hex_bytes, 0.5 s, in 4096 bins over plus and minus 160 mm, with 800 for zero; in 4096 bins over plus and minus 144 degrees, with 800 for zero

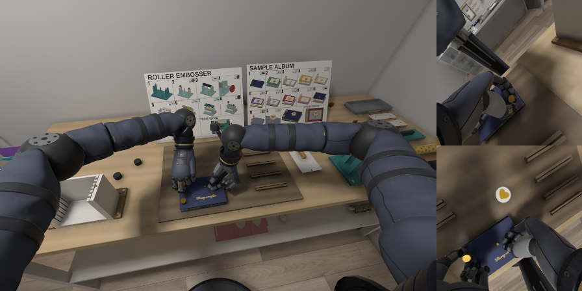R -23 526 317, -63 70 -35, 61 72 34, 0, tips 16 43 124, 24 52 125, 5 46 122, -10 41 60, -21 40 55. L -126 526 328, 0 100 1, 4 -1 100, 23, tips 15 -28 125, 24 -66 126, 6 -66 125, -10 -41 62, -21 -39 57. Base. Head -10 46. Camera 574, 0 72 70, 100 0 0

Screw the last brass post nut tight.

800800800800800800FFF8008008008008008008008008008008008008008008007FD7ED8037FF8014B1C368008008008008008008008008008017FA82F7FB7FF80E800800800800800
